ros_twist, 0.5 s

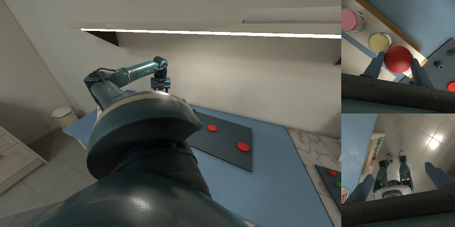R 327 -131 404, 0 0 -100, 0 -100 0, 110. L 153 724 202, 1 19 -98, 98 -18 -3, 57. Base. Head 75 39. Camera 51 83 571, 20 76 -62, 97 -25 0

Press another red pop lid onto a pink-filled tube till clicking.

right_twist: {linear: {x: 0.000, y: 0.000, z: 0.000}, angular: {x: 0.00, y: 0.00, z: 0.00}}
right_gripper: {position: 0.110}
left_twist: {linear: {x: -0.178, y: 0.127, z: 0.017}, angular: {x: -0.02, y: 0.00, z: 0.34}}
left_gripper: {position: 0.048}
cmd_vel: {linear: {x: 0.000, y: 0.000}, angular: {z: 0.000}}
head: {pan: 0.00, tilt: 0.00}
